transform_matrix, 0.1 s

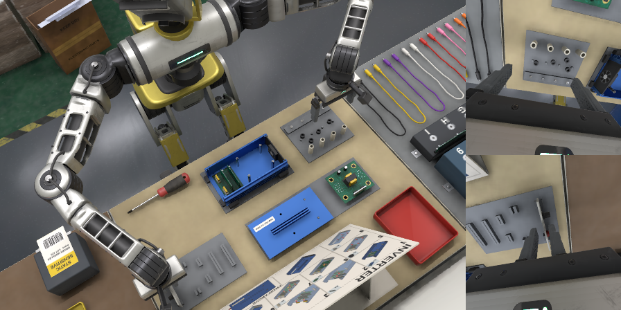R 542 -315 64, 0 0 -100, 5 -100 0, 21. L 345 305 121, 0 0 -100, 0 -100 0, 110. Base. Camera 835 -209 1155, -43 17 -89, 48 87 -7
right matrix: 0.999 0.048 0.001 0.542 0.048 -0.999 0.001 -0.315 0.001 -0.001 -1.000 0.064; gripper: 0.021
left matrix: 1.000 0.001 0.000 0.345 0.001 -1.000 0.000 0.305 0.000 0.000 -1.000 0.121; gripper: 0.110
base: 0.000 0.000 0.000

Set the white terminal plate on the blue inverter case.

right matrix: 0.999 0.048 0.001 0.542 0.048 -0.999 0.002 -0.315 0.001 -0.001 -1.000 0.051
